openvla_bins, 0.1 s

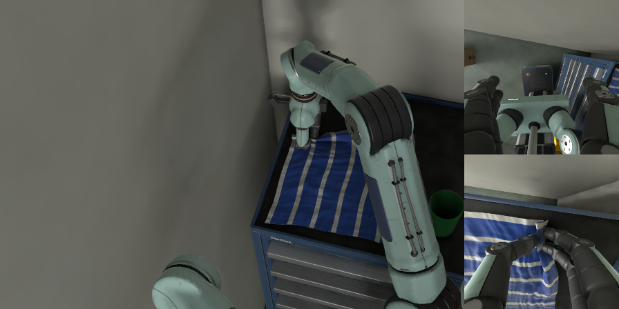R 183 -45 1890, 11 53 84, 24 -84 50, 3, tips 0 -14 176, 15 11 178, -15 12 178. L -35 344 1369, 11 53 84, 8 -85 52, 152, tips 0 92 177, 15 -91 178, -15 -91 178. Camera 2569, -11 -53 -84

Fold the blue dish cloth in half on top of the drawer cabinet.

128 128 128 128 128 128 1 128 129 128 128 127 128 128 127 128 128 128 128 128 128 128 255 128 128 128 128 128 128 128 128 128
